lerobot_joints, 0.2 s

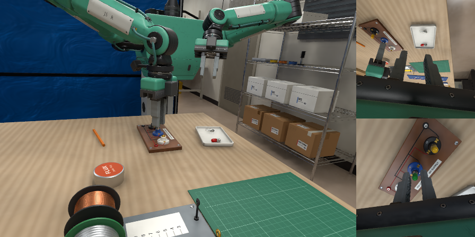R joints -66 139 52 96 106 -67 8, 617 -272 50, 0 -1 -100, -61 79 0, 18. L joints 111 19 -103 115 -106 61 -112, 535 -69 169, 45 -33 -83, 59 81 0, 30. Torso joints 589. Camera 1151 -478 241, -85 42 -30, 43 90 5
{"right_j1.pos": -66.5, "right_j2.pos": 138.8, "right_j3.pos": 51.7, "right_j4.pos": 96.3, "right_j5.pos": 106.0, "right_j6.pos": -67.2, "right_j7.pos": 8.2, "right_grip.pos": 17, "left_j1.pos": 110.9, "left_j2.pos": 19.2, "left_j3.pos": -102.5, "left_j4.pos": 115.2, "left_j5.pos": -106.3, "left_j6.pos": 60.8, "left_j7.pos": -111.9, "left_grip.pos": 27, "t1.pos": 588.6}

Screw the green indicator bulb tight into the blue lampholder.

{"right_j1.pos": -66.5, "right_j2.pos": 138.6, "right_j3.pos": 52.2, "right_j4.pos": 96.4, "right_j5.pos": 105.7, "right_j6.pos": -67.5, "right_j7.pos": -19.6, "right_grip.pos": 16, "left_j1.pos": 111.1, "left_j2.pos": 19.2, "left_j3.pos": -102.4, "left_j4.pos": 115.2, "left_j5.pos": -106.0, "left_j6.pos": 60.9, "left_j7.pos": -112.1, "left_grip.pos": 27, "t1.pos": 586.4}
